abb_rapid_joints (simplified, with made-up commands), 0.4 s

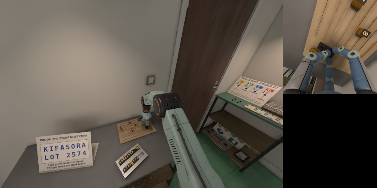R joints 7 50 72 1 56 -3, 588 -72 42, -7 1 -100, 99 -7 -8, 11, tips 0 -5 145, 15 8 146, -16 8 146. Torso joints 301. Base. Camera 55 178 726, 80 -31 -52, -36 -93 0
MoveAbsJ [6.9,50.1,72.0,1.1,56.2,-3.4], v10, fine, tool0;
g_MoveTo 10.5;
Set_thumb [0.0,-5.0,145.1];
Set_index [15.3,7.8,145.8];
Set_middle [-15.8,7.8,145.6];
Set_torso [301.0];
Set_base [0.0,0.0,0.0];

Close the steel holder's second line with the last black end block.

MoveAbsJ [5.1,42.4,82.6,0.2,52.3,-16.4], v150, fine, tool0;
g_MoveTo 0.0;
Set_thumb [0.0,2.0,141.0];
Set_index [3.1,2.1,139.5];
Set_middle [-3.6,1.9,139.4];
Set_base [-0.1,0.0,0.0];
